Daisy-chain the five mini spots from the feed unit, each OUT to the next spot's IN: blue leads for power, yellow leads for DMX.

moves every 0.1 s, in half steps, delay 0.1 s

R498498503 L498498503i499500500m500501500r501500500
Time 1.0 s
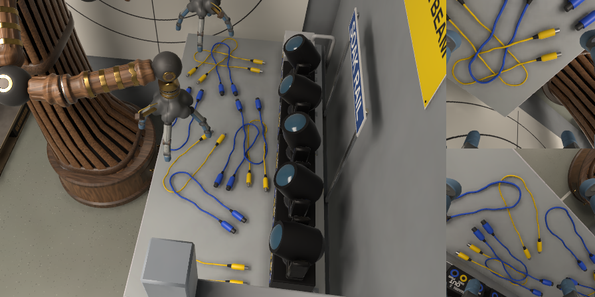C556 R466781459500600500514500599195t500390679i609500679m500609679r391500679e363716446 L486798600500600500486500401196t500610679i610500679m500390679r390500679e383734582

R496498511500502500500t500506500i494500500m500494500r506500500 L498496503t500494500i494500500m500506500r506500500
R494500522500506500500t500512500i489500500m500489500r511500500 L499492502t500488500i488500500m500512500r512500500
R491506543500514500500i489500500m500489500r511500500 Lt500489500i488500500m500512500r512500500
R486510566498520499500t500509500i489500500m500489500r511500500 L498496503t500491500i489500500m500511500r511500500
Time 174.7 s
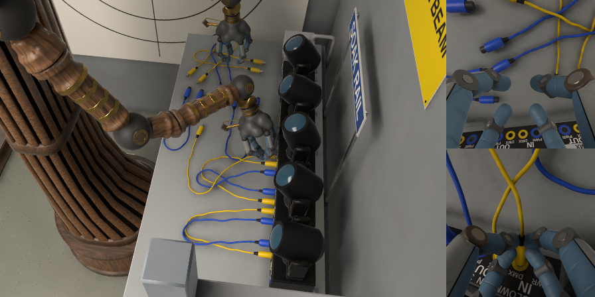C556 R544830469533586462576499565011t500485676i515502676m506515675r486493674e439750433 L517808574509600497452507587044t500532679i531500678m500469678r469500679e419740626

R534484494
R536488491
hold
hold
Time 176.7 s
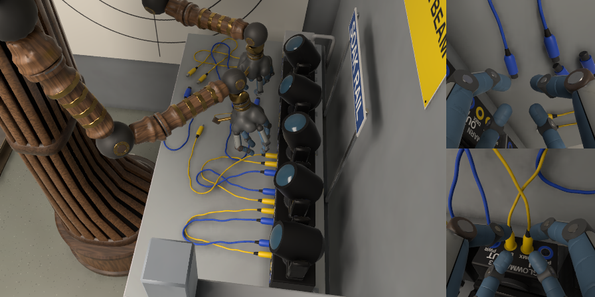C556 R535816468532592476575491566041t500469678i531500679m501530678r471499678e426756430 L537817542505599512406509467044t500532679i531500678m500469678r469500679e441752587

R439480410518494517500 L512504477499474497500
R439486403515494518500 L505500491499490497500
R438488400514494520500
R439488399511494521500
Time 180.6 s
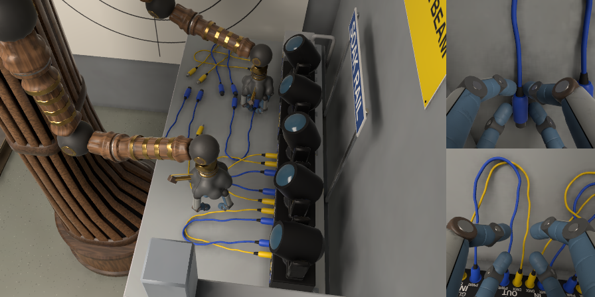C556 R498808410509600500566494575043t500469679i532500679m501531679r469500679e395764437 L539843537500600500413500451028t500517679i521500679m500470679r472500679e446751581

Lt500495497i492501496m500508497r509500497
Lt500492494i487502492m500514494r514500494
Lt500491494i486502491m500514493r514499493
Lt500490494i486501492m499514493r513499493
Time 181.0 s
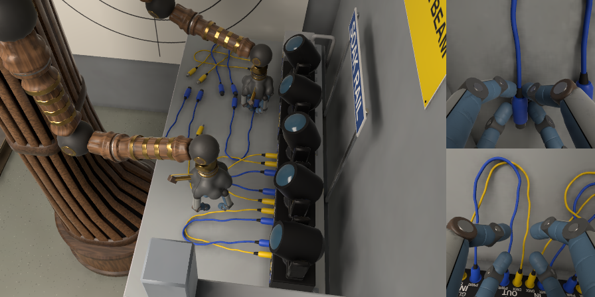C556 R498808410509600500566494575043t500469679i532500679m501531679r469500679e395764437 L539843537500600500413500451024t500515679i519499678m501472678r476501678e446751581

L498496499t500491495m499513494
L498486499
L497474498500502500500
L496456491500508500500
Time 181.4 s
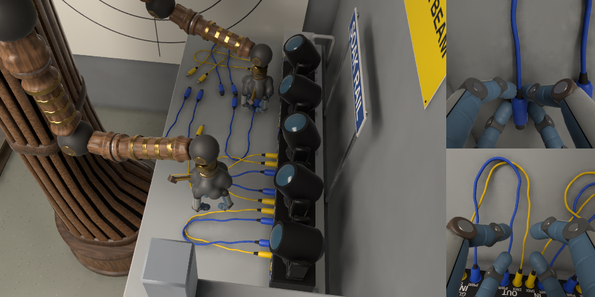C556 R498808410509600500566494575043t500469679i532500679m501531679r469500679e395764437 L539842537500600500413500451022t500514678i518498678m502473677r477502677e446751581

L494440478500516500500
L493430456499530497500
L489430436500546496500e525488505
L487442420501556494500e530484504
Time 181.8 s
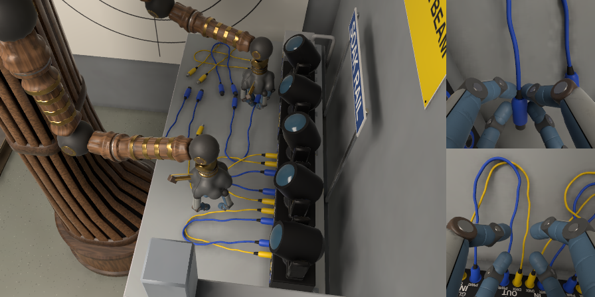C556 R498808410509600500566494575043t500469679i532500679m501531679r469500679e395764437 L538829532502600500407501464021t500514678i518498678m502474677r477502677e445751581

L486456410498562492500e532484498
L485472400493570489500e525488496
L484486397488572488500e521490496
L484500397482572487500e519490495
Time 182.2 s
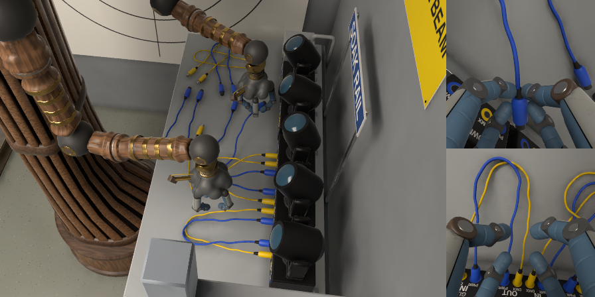C556 R498808410509600500566494575043t500469679i532500679m501531679r469500679e395764437 L536820512508600496401508511021t500514678i518498678m502474677r477502677e451749582

L485508400478572487500
L490522408476568490500
L494534417474560494500
L505534440479542497500
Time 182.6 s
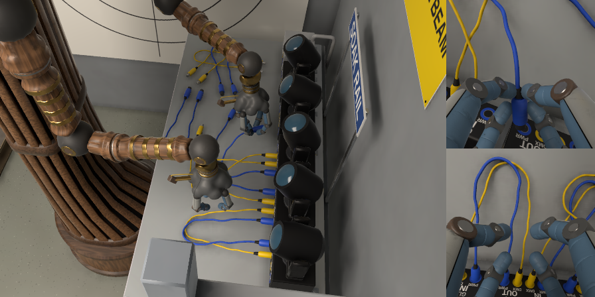C556 R498808410509600500566494575043t500469679i532500679m501531679r469500679e395764437 L533822489509597478422521559021t500514678i518498678m502474677r477502677e455746580

L514530464486524496500
L516522484492512498500
L511514497
R496498502 L508504502
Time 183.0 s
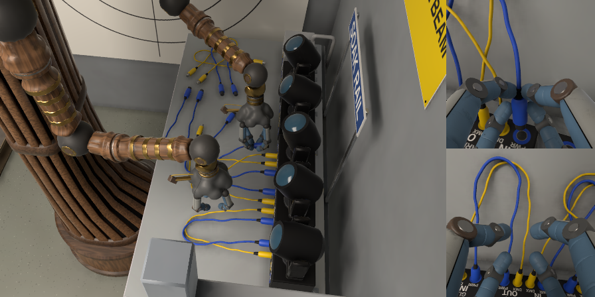C556 R498808410509600500566494575043t500469679i532500679m501531679r469500679e395764437 L536829479505594466438529572021t500514678i518498678m502474677r477502677e460744576

L501500503
hold
hold
hold
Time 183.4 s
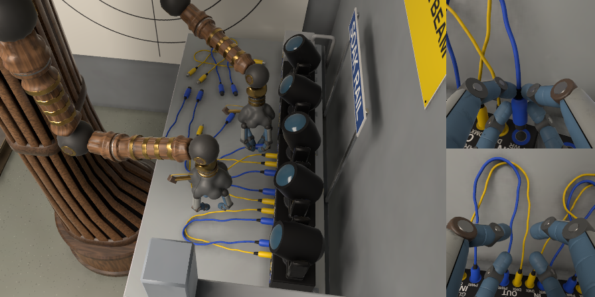C556 R498808410509600500566494575043t500469679i532500679m501531679r469500679e394764437 L537830479505594465438530572021t500514678i518498678m502474677r477502677e460744576

hold
L509502501499502497500
L518504501499504495500
L521504501499504495500
L517502499500504496500
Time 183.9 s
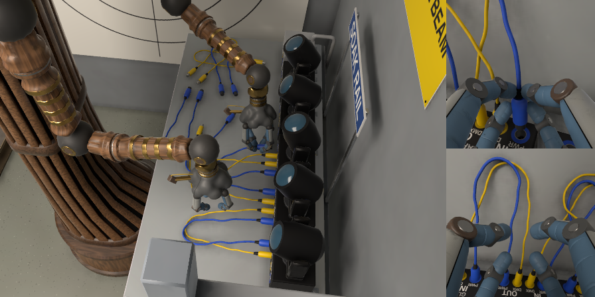C556 R498808410509600500566494575043t500469679i532500679m501531679r469500679e394764437 L539830479506593465439531573021t500514678i518498678m502474677r477502677e461743575

L514500499
L512496500e518488497
L509496501
L507498500
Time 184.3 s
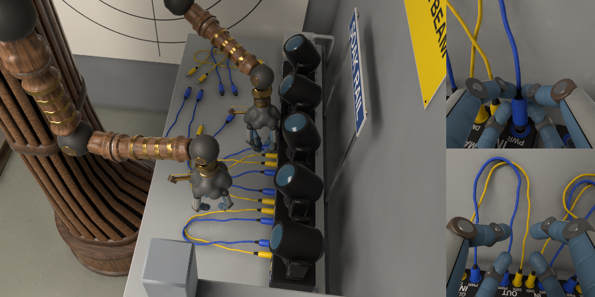C556 R498808410509600500566494575043t500469679i532500679m501531679r469500679e394764437 L543831479507593465441532574021t500514678i518498678m502474677r477502677e464741574

L505500499
L507498500
L507498500
hold
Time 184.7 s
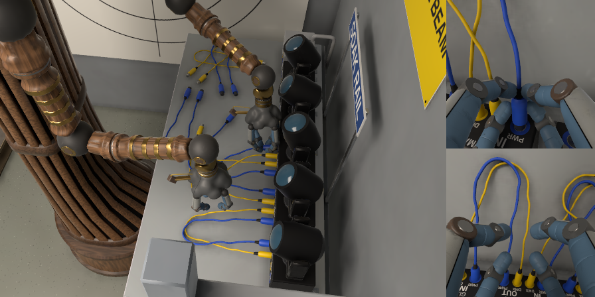C556 R498808410509600500566494575043t500469679i532500679m501531679r469500679e394764437 L544831478508593465441532574021t500514678i518498678m503474677r480504676e465741574

hold
L503500502497498489500t500483490i475502485m497523488r520496489
L502500501496494479500t500473481i462502471m497537475r533496476
L501496503495492476500t500469477i457501465m497542470r538496471
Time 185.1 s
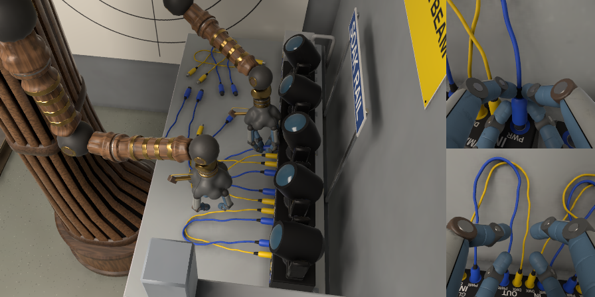C556 R498808410509600501566494575043t500469679i532500679m501531679r469500679e395764437 L544831478513592464441536572020t500514678i517498677m503475677r481504675e463742574

L501492503495492474500
L505490503495490474500
L510490503495490476500m493536472r532493474
L514488504498494485500
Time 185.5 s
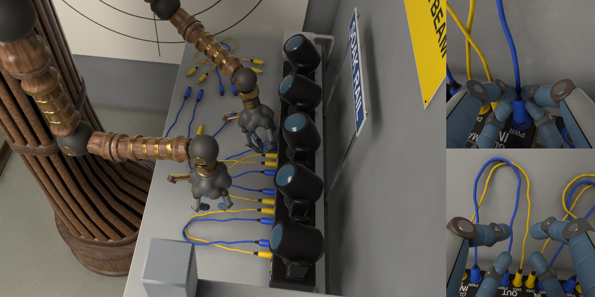C556 R498808410509600501566494575043t500469679i532500679m501531679r469500679e394764437 L544831478531588463444548567013t500513677i515496676m507480675r486508673e451749577

L519484507
L524484507e518490506
L528490507
L526494506i462506469m493534474
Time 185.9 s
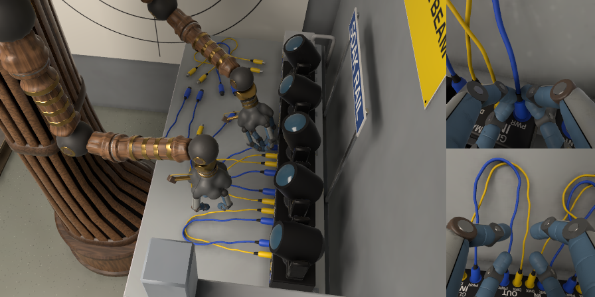C556 R498808410509600501566494575043t500469679i532500679m501531679r469500679e395764437 L545829478535586463445551567011t500512677i513494675m507482673r487510672e449750578

L526490506
L531490507
L536492505
hold
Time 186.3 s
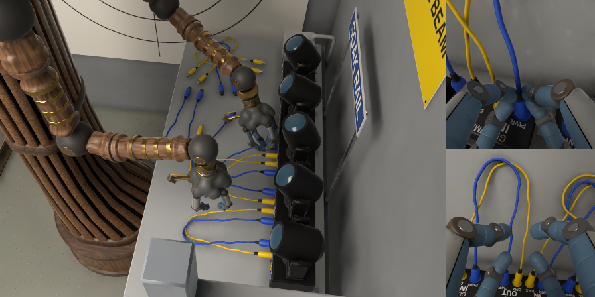C556 R498807410509600500566494575043t500469679i532500679m501531679r469500679e395764437 L546829478533587463445550567011t500513677i513496675m508483673r487511672e451749578

hold
hold
L520494505t500473480i465504473m495529479r527494479
L508496502t500487490i482504488m496516491r514495491
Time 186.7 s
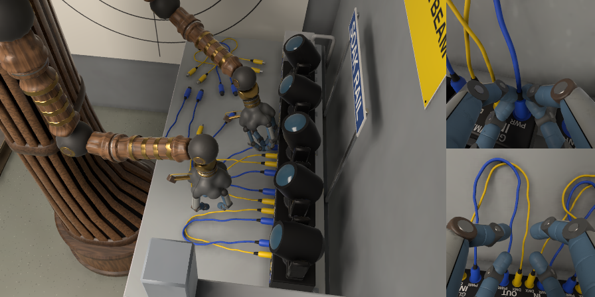C556 R498808410509600500566494575043t500469679i532500679m501531679r469500679e395764436 L546829478533587463445550567011t500514677i513496675m508483673r487511672e452749577

L502496501t500505499i503504500m496498502r495496503
L497498501t500511502i512504504m496491506r488496507
Lt500511502i513504504
L495498501t500510502i513504504m495491504r489495505
